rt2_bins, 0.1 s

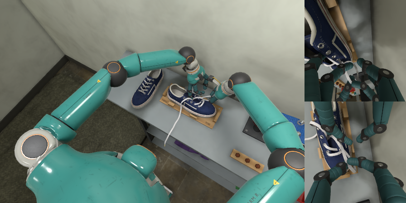R 592 -97 899, 17 27 -95, 98 -12 14, 15, tips 0 -17 145, 12 -8 133, -12 37 146. L 603 -36 884, 6 -42 -90, 93 -30 20, 37, tips 0 12 146, 12 -72 147, -12 -12 147. Base. Camera 144 -131 1693, 31 31 -90, 54 -84 -10

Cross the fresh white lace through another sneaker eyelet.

0 128 128 128 128 128 128 227 128 128 128 128 128 128 128 128 128 128 128 126 128 128 128 180 128 128 128 128 128 128 128 128 128 128 128 128
